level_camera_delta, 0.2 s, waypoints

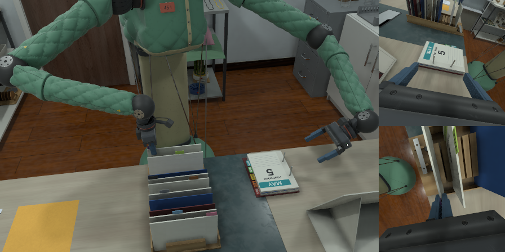R -166 865 954, 9 100 1, 13 0 -99, 3. L 453 885 964, -84 54 -10, -12 0 99, 110. Base. Camera 1012, -2 62 79, 100 3 0

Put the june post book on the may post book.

R500488501500500500497 L500500500 B500500500
